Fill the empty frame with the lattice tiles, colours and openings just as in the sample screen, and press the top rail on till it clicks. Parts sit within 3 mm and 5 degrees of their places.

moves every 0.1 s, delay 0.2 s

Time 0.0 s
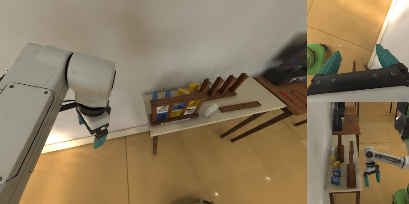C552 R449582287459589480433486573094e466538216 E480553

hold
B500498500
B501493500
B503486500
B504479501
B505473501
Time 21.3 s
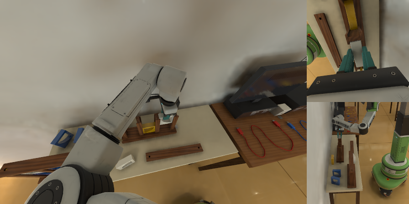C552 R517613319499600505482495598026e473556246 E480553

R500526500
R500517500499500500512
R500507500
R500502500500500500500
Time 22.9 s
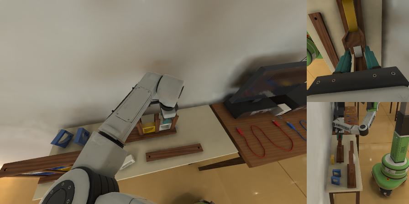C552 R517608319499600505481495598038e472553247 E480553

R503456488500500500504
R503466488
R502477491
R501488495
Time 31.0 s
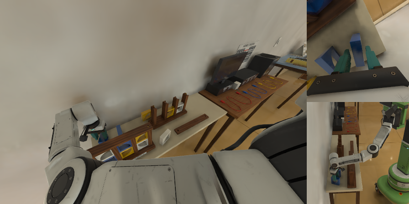C540 R425637336500600500401500486037e466563266 E440541

hold
hold
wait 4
R501492501
R503483501
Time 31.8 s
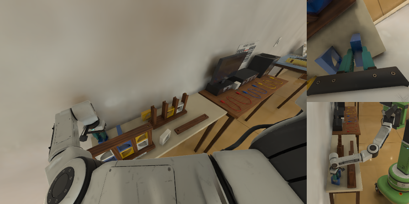C540 R425637336500600500401500486025e466563266 E440541

R506470503e494486493
R511461505e493482492
R519453510e493480494
R527450513e494481497
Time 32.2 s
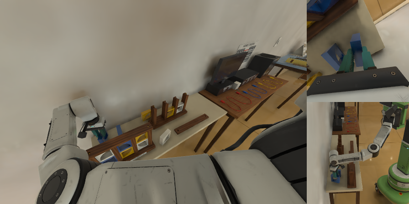C540 R427626337500600500401500486025e464558264 E440541

R534453517500501500500e495482501
R538456519500503500500e496485505
R542460521500510500500e496485510
R544463522500517499500e497485514
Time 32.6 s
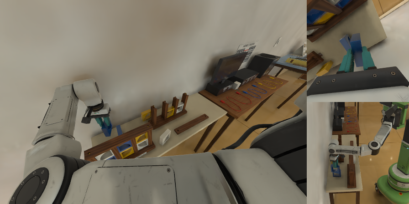C540 R443605345499600500401499489025e462551264 E440541

R546466523500523499500e498485518
R548469523500527499500e498483521
R549472523500529500500
R549474524500529500500
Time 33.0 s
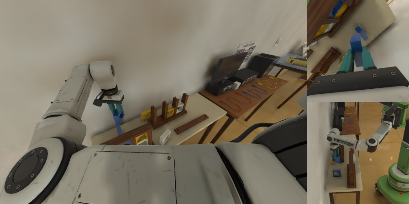C540 R459593353500600500402500518025e461545271 E440541

R550476525500528500500e503482532
R552479525500528500500e504474534
R553481525500529499500e507477537
R553484526500528499500e510486538
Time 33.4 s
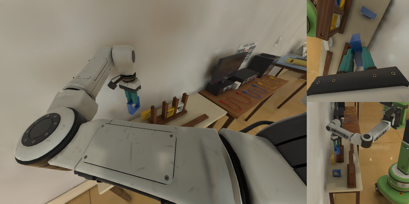C540 R480584363499600500417499556025e462537283 E440541

R553489526500526499500e513492539
R552494525500522500500
R546503522500515500500
R536510518500508500500
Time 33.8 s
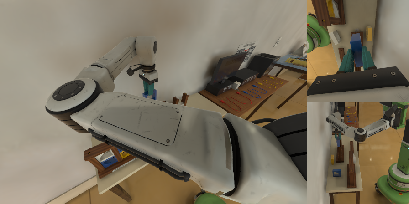C540 R502579373500600499444500583025e467532300 E440541

R522514511
R510514505
R503509501
R501503500
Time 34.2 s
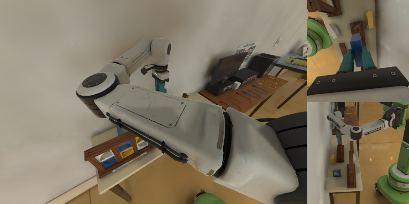C540 R513585378500600499450500586025e472536308 E440541

hold
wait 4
R499498499
R499498498
hold
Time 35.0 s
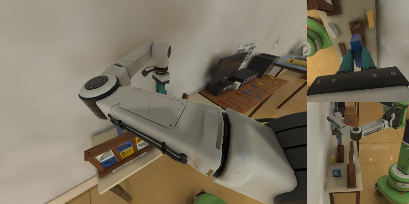C540 R513586378500600499450500586025e472536308 E440541

hold
hold
R500506499
R500512499501500500500
R500516499e499506497
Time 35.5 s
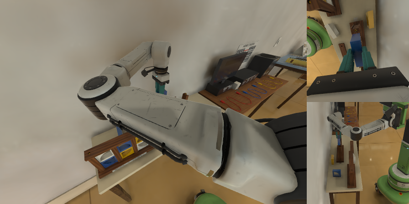C540 R513586378500600500450500586025e471537307 E440541

R500515499
R500513499
R500514500
R500523500
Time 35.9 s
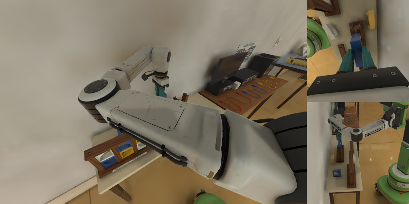C540 R513592377500600500450500586025e471539306 E440541

R500532500
R500540500
R500545500e505523498
R500546500e505521498
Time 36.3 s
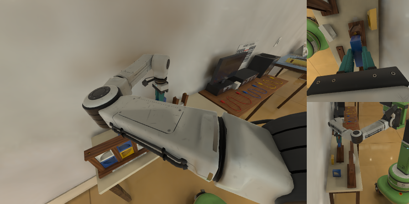C540 R513605378500600500450500586025e472547306 E440541

R500545499e506521498
R500540499e506520498
R500533499e506517499
R500523500
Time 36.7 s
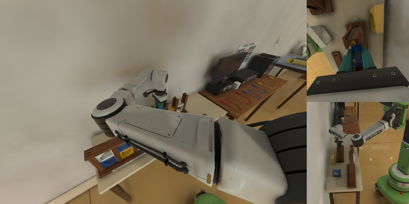C540 R513624377500600500450500586025e475556305 E440541

R500515500500500500513
R500507500
hold
hold
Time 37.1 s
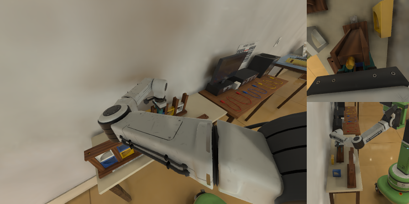C540 R513632377500600500450500586025e476560304 E440541

hold
R500500500
hold
hold
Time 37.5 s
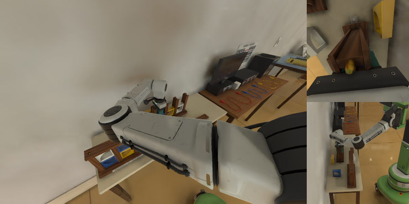C540 R513632378500600500450500586038e476560304 E440541

hold
R500490500
R500480500
R500467500
R500458500e493477503
R500451500
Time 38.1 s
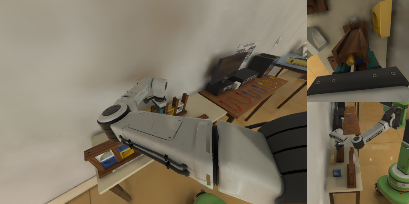C540 R513626378500600500449500586038e475557304 E440541

R499450498500501500500
R491453491499505501500
R480459483498512503503
R466474474498522505500e483474475
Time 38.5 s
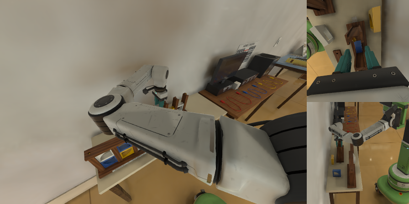C540 R512607377500600501451499587038e471546304 E440541

R456489468497531506500
R451501465498537508500
R451509467499539509500
R451514469500540509500e486490450
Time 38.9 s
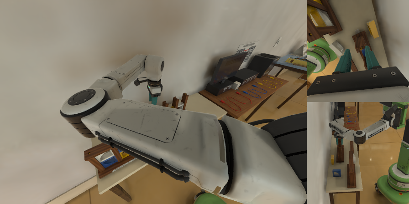C540 R497598366492600499483500599041e464538290 E440541

R450518472501540509500
R451521474503540509500
R453524477504540508500
R454527480505540507500
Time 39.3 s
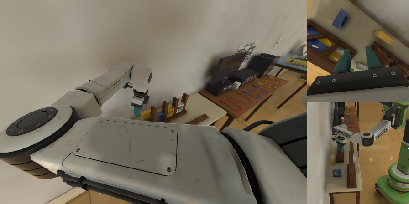C540 R476604354480598509540500592041e459536269 E440541

R456530483506538506500e504512449
R461533488506532505500e506516462
R468534493505523503500e506518477
R479529499503513501500e505519490
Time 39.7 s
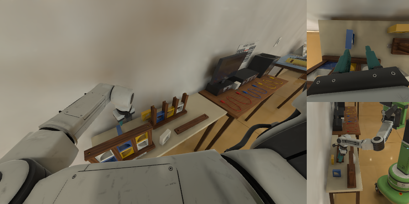C540 R457616346481594527582500557041e460541249 E440541

R488520502501506501500e503514499
R496510502e501507502
R499504501
hold
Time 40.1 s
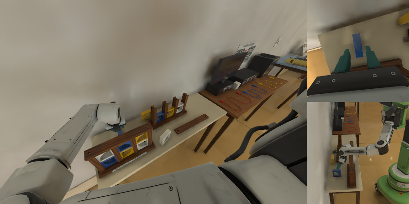C540 R449626345484593533591500542041e461547247 E440541

hold
hold
hold
R499506502
R498514505
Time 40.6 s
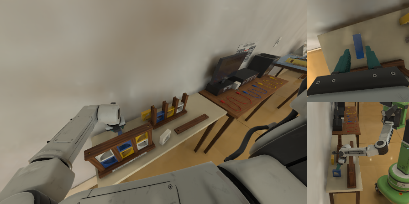C540 R449627346484593533591501542041e461547247 E440541

R497521508
R496523509
R497521507
R497515505
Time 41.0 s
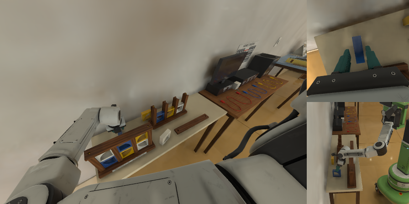C540 R448634348484593533591500542041e462552251 E440541

R499508503
hold
hold
R500499500501500500460
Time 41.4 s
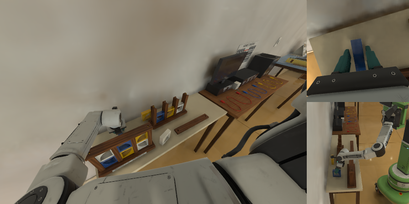C540 R447639350484593533591500542041e463554253 E440541

hold
R500500500
hold
hold
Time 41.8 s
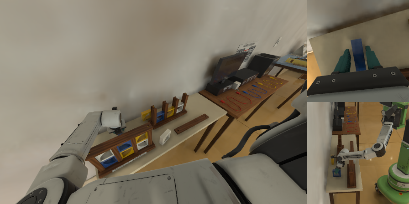C540 R447639350484593534591500542039e463555253 E440541

hold
hold
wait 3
R500492500
R501483500
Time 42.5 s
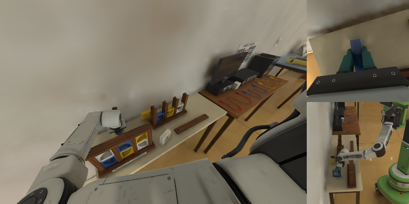C540 R447639350484593534591500542026e463555253 E440541

R504470501
R510462501e494475497
R520455502
R528452503
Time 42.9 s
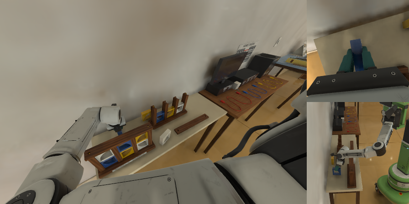C540 R449628350484593534591500542026e461548251 E440541

R535452504
R538453507
R541456509499498500500
R542458511499495500500
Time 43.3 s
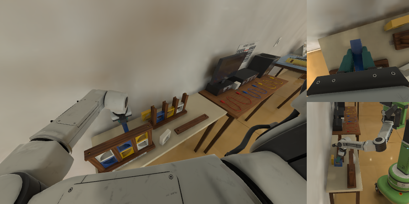C540 R462609352484593534591500542026e459537252 E440541

R542460512500487500500e497475530
R542462514500478500500e499475543
R544465516500469500500e504476557
R545467518500464500500e508479566
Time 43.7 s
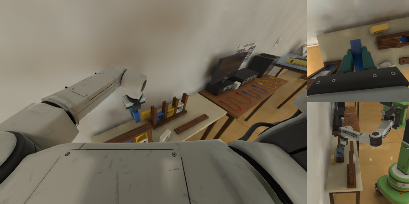C540 R482591357477593529578500562026e458528264 E440541

R545470519500462500500e515485572
R546471522500461501500e523486577
R548479524500461501500e530481575
R548483527500461500500e540468572
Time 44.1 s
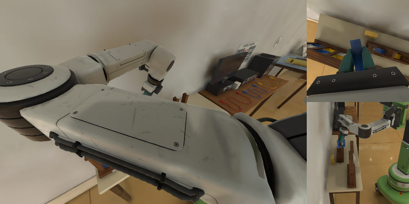C540 R498580364466593515541500591026e464520293 E440541

R547488530500461500500e546470567
R547495533501461500500e550478561
R545506534501463501500e549499555
R540515534501467500500e545515547
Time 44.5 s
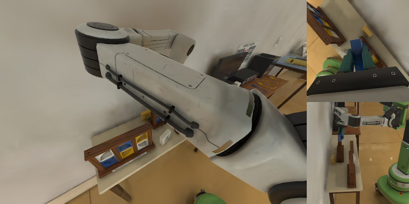C540 R518575376463593494486501599026e483509321 E440541

R530524528501476500500e535523535
R520528520501485500500e524521522
R510525512
R504518506500498500500
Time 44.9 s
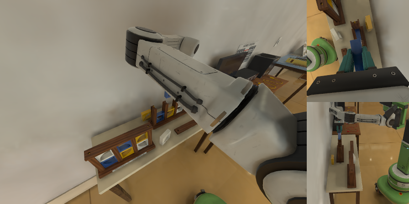C540 R532584388467593481451500587026e498516336 E440541

R501509502
R500503500
hold
hold
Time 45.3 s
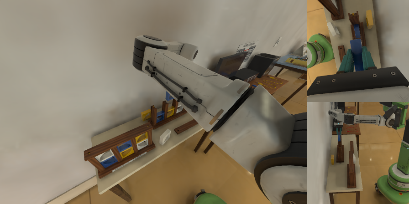C540 R533589389467593481450500586026e500519338 E440541

hold
R501505499
R501511499499500499500
R500513499
R500511500
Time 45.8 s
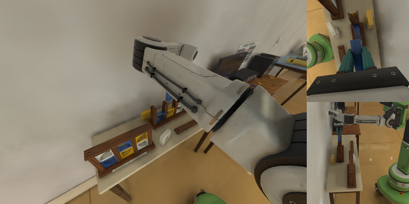C540 R533591389468593480450501586026e500521338 E440541

R500513500
R500517500
R500525500
R500531500e503514502
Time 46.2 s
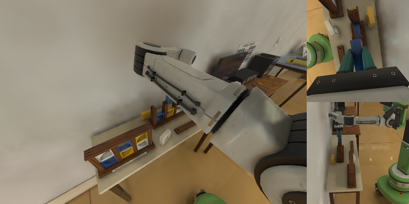C540 R533597389468593480450502586026e500525339 E440541

R500531499
R500524500
R500517500
R500513500500500500512
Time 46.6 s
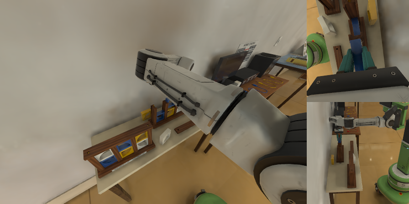C540 R533608389468593480450501586026e501530339 E440541

R500506500
R500502499
hold
hold
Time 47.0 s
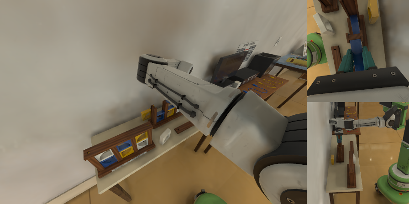C540 R533612389468593480450501586036e502532339 E440541

hold
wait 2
R503492502
R507482504
R512469504
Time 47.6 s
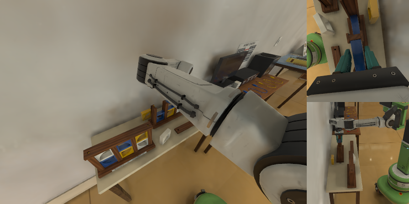C540 R533610389468593480450501586038e502532340 E440541

R515461499
R517466480499499501500
R516479461498497503504e491485494
R510498448494492509500e499487499
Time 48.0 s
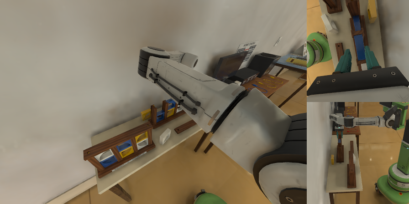C540 R539597387468593480449501586038e502525340 E440541

R502513444490486515500e511486506
R494527446487482517500e515498509
R487532451487483516500e507514505
R481539458491489510500e495526498
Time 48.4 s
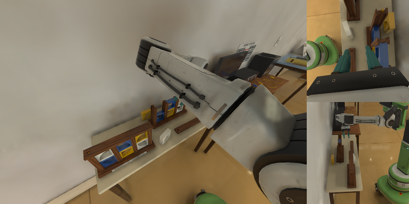C540 R539603363456581460433500574042e504521341 E440541

R478543465496495504500e484527490
R476541471e481523487
R478537476e484519488
R483528482e489515491
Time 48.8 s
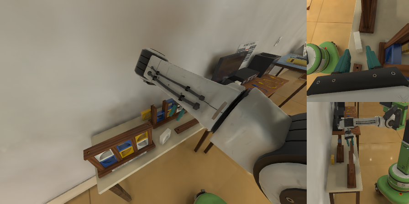C540 R531618350454575453428500569042e500531338 E440541

R489518488e490515491
R495508494e494512494
R498503498
hold
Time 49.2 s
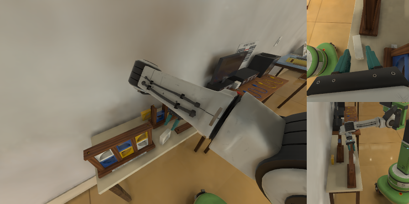C540 R526627345454575452428500569042e495537334 E440541

hold
hold
R497506496
R493512492
R490517489
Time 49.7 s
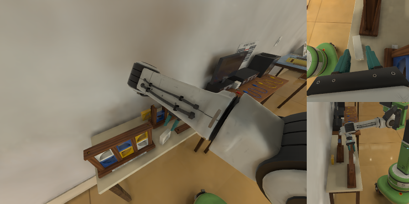C540 R526628344454575453428500569042e495538334 E440541

R489518488
R490516489
R493512491
R495507495
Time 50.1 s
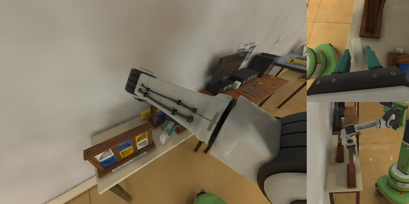C540 R521635340455575453428500569042e492542331 E440541

hold
hold
R501499500500499500460
R501499500500499500460
R500500500500500500460
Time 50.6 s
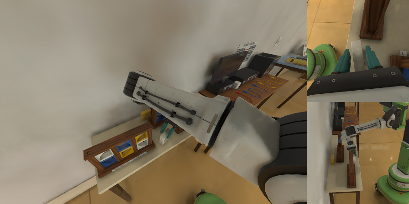C540 R520637339455575453428500569042e491543330 E440541

hold
R500500500500500500462
hold
hold
